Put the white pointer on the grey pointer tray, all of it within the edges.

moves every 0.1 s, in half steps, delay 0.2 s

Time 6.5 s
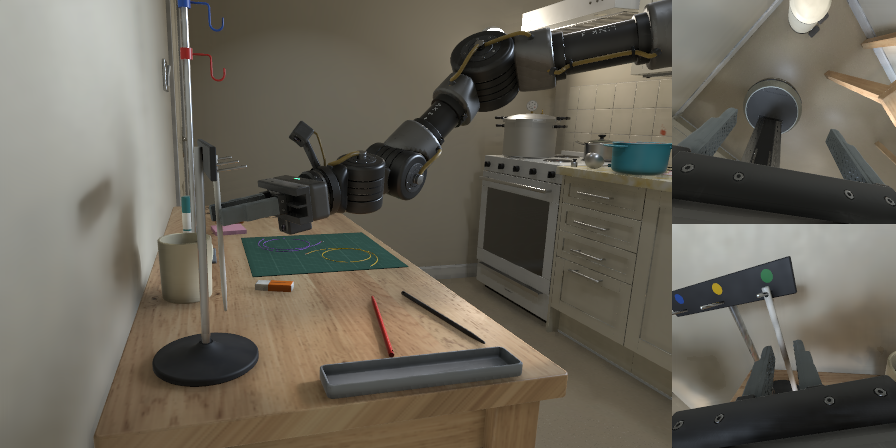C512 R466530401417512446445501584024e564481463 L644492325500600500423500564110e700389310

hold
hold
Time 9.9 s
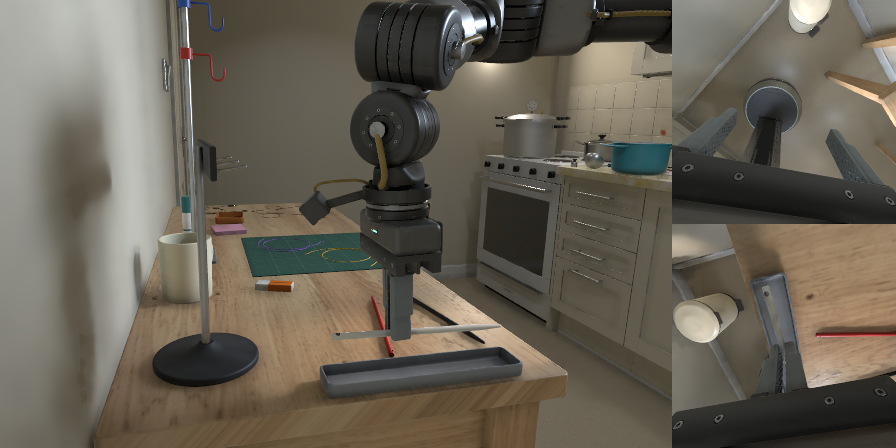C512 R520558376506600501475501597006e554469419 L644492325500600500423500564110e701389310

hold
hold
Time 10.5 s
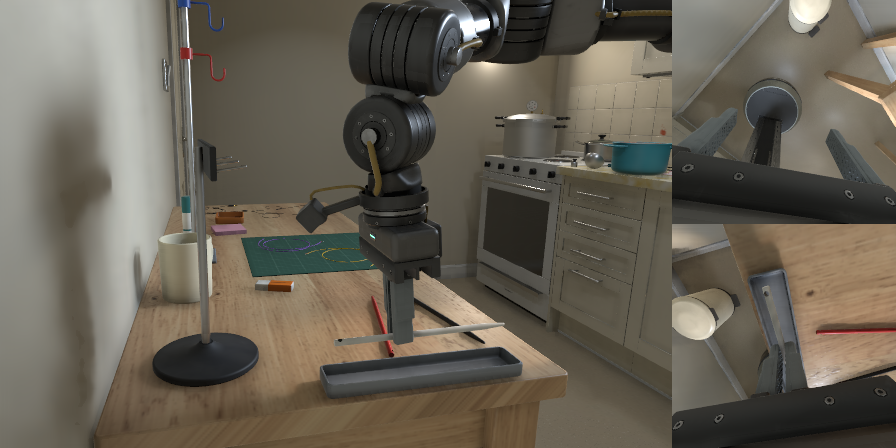C512 R520559376509600503476500597006e554469414 L644492325500600500423500564110e700389310

R501546498
R500536500
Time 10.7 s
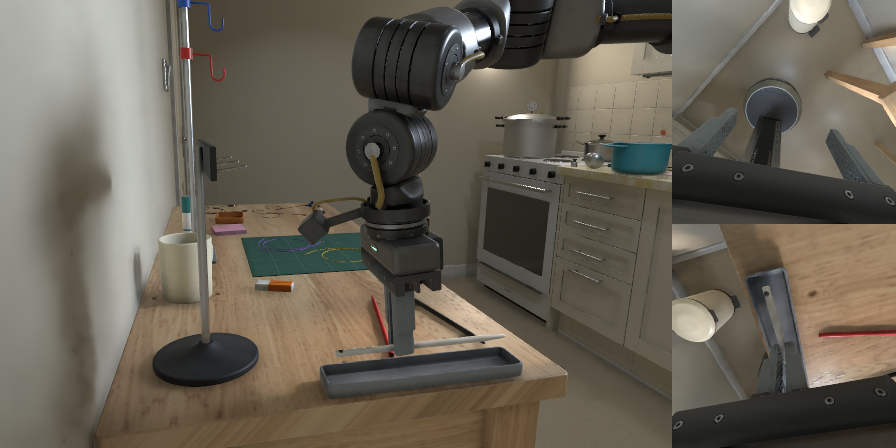C512 R521563376508600502476500597006e554471414 L644492325500600500423500564110e700389310

R500522500
R500510500
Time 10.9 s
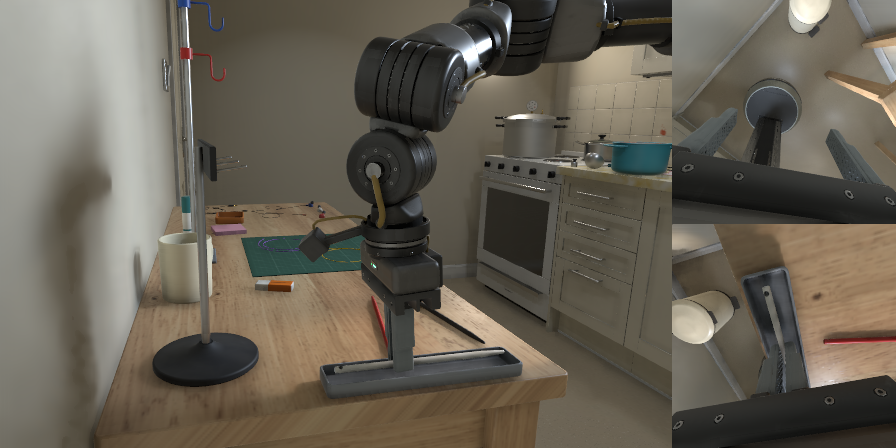C512 R521567375508600502477500597006e555472413 L643492325500600500423500564110e700389310

hold
hold
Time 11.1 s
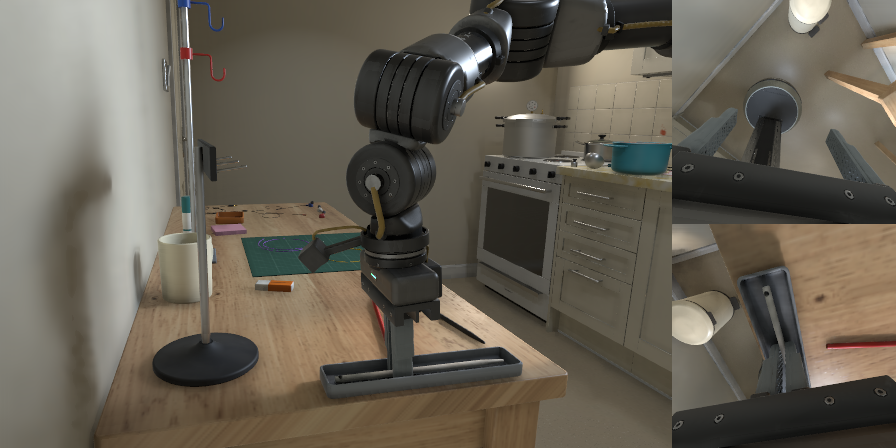C512 R520569375508600502477500597006e555474412 L643492325500600500423500564110e700389310

hold
R500500500500500500510
R500500500500500500507
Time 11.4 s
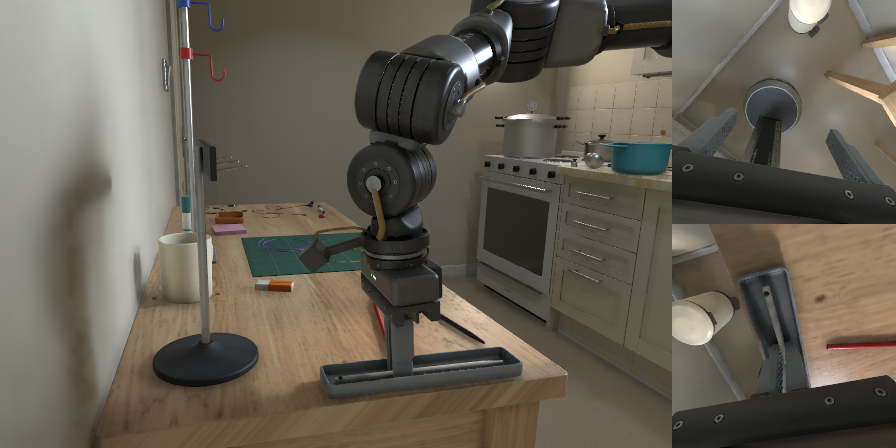C512 R521569375508600502477500597006e555474412 L644492325500600500423500564110e700389310

hold
hold
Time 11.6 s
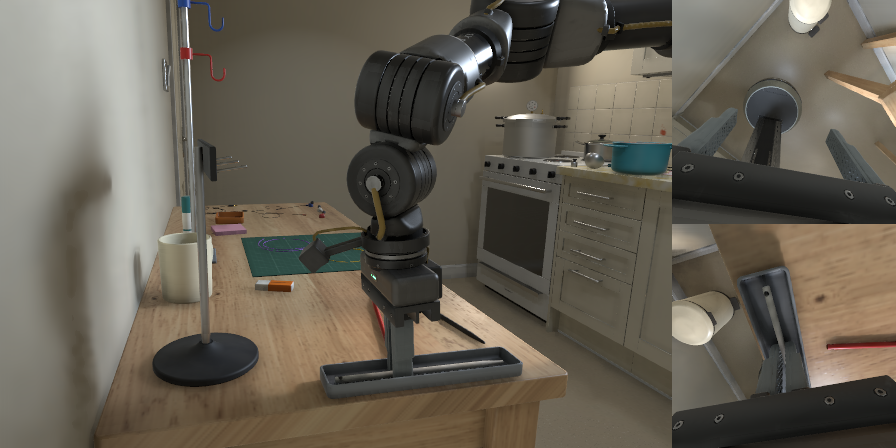C512 R521569375508600502477500597010e555474413 L644492325500600500423500564110e700389310

R500498500
R500488500
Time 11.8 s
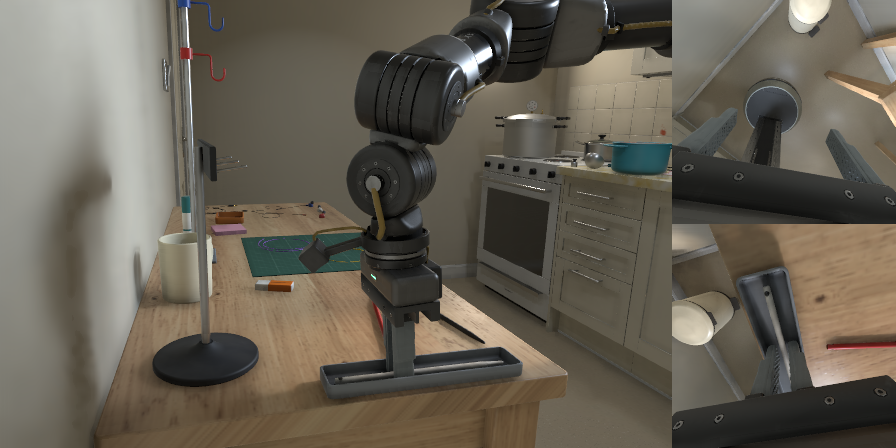C512 R520569375508600502477500597013e555474413 L644492325500600500423500564110e700389310

R500474500
R500450500
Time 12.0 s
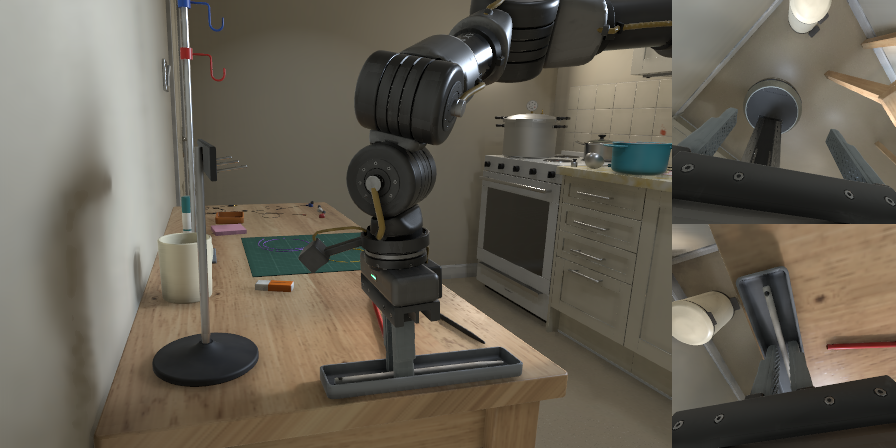C512 R520569375508600502477500597013e555474413 L644492325500600500423500564110e700389310

R500430500500500500540
R502414501500500500540e497448518
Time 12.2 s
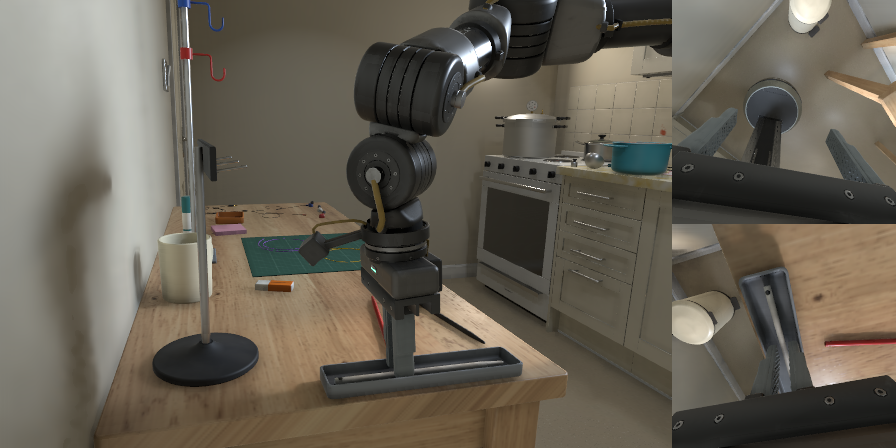C512 R520567375508600502477500597013e555473413 L643492325500600500423500564110e700389310

R502412501500500500540e500434513
R502426501500500500540e501438509
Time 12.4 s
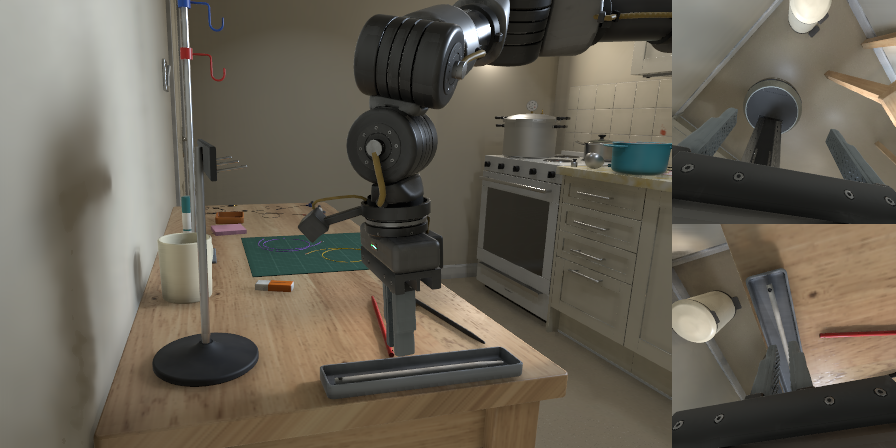C512 R520559375508600502477500597014e554470415 L644492325500600500423500564110e700389310

R500446500501500498540e503452499
R500470500501500498540e501476496
